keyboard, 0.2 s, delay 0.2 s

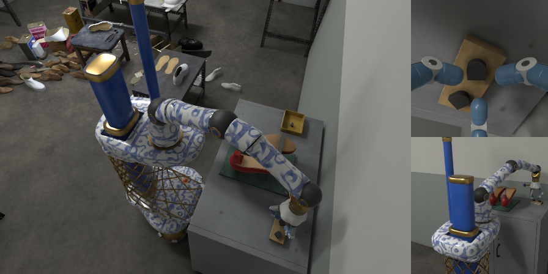R 313 940 305, -1 100 1, 87 1 -50, 35, tips 0 -25 132, 22 13 132, -22 12 132. Base. Camera 986, 2 81 59, 100 -2 0

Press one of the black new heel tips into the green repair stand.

> f3
